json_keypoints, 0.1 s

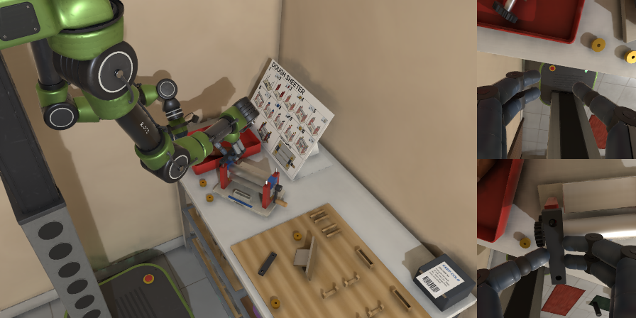R 502 -10 144, 2 -2 -100, 42 -91 3, 13, tips 0 -16 128, 12 14 130, -12 14 130. L 378 121 133, 0 0 -100, 0 -100 0, 37, tips 0 28 146, 12 -27 147, -12 -26 147. Base. Camera -94 -996 1223, 39 61 -69, 84 -55 0
{"right": {"points": [499.9, -6.9, 263.7, 494.8, 5.4, 143.3, 508.6, -24.5, 144.1], "thumb": [0.0, -15.8, 128.1], "index": [11.5, 14.3, 129.8], "middle": [-11.5, 14.0, 130.1]}, "left": {"points": [378.8, 121.0, 252.7, 378.4, 92.5, 132.6, 378.4, 149.9, 132.7], "thumb": [0.0, 28.0, 145.6], "index": [11.5, -26.7, 146.5], "middle": [-11.5, -26.4, 146.6]}, "base": [0.0, 0.0, 0.000]}

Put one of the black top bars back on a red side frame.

{"right": {"points": [500.0, -6.1, 260.0, 497.7, 0.4, 139.8, 506.1, -17.7, 140.3], "thumb": [0.0, -8.3, 124.5], "index": [11.5, 8.2, 126.6], "middle": [-11.5, 6.5, 126.2]}, "left": {"points": [378.7, 121.0, 252.7, 378.3, 92.2, 132.6, 378.4, 150.2, 132.7], "thumb": [0.0, 28.3, 145.6], "index": [11.5, -27.4, 146.4], "middle": [-11.5, -26.3, 147.2]}}
